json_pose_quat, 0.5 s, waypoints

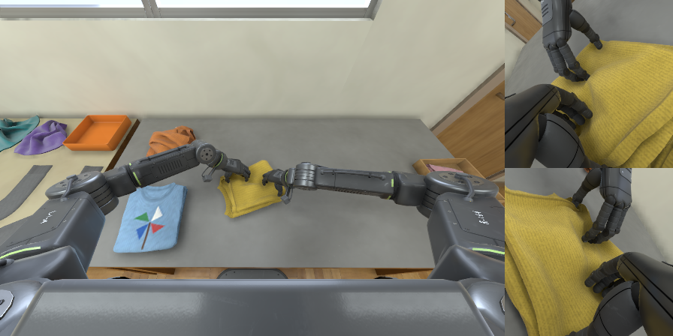R 444 -78 799, 0 0 -100, 70 71 0, 60, tips 13 3 105, 18 75 106, 3 76 105, -10 76 102, -23 78 91. L 482 61 802, 0 -1 -100, -12 99 -1, 60, tips 13 -3 104, 18 -75 105, 4 -76 106, -11 -76 102, -23 -75 91. Base. Head 0 54. Camera 124 0 1386, 58 0 -81, 0 -100 0
{"right": {"position": [0.444, -0.078, 0.799], "rotation": [0.001, -0.379, -0.925, -0.002], "gripper": 0.060, "thumb": [0.013, 0.003, 0.105], "index": [0.018, 0.075, 0.106], "middle": [0.003, 0.076, 0.105], "ring": [-0.010, 0.076, 0.102], "little": [-0.023, 0.078, 0.091]}, "left": {"position": [0.482, 0.061, 0.802], "rotation": [0.002, -0.061, 0.998, -0.004], "gripper": 0.060, "thumb": [0.013, -0.003, 0.104], "index": [0.018, -0.075, 0.105], "middle": [0.004, -0.076, 0.106], "ring": [-0.011, -0.076, 0.102], "little": [-0.023, -0.075, 0.091]}, "base": [0.000, 0.000, 0.000], "head": [0.000, 0.951]}

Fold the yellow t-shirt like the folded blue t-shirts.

{"right": {"position": [0.450, -0.080, 0.796], "rotation": [0.002, -0.360, -0.933, -0.001], "gripper": 0.035, "thumb": [0.013, 0.021, 0.104], "index": [0.018, 0.067, 0.106], "middle": [0.003, 0.069, 0.105], "ring": [-0.010, 0.069, 0.102], "little": [-0.023, 0.071, 0.092]}, "left": {"position": [0.480, 0.063, 0.799], "rotation": [0.002, -0.087, 0.996, 0.000], "gripper": 0.059, "middle": [0.003, -0.072, 0.106], "little": [-0.023, -0.078, 0.090]}}
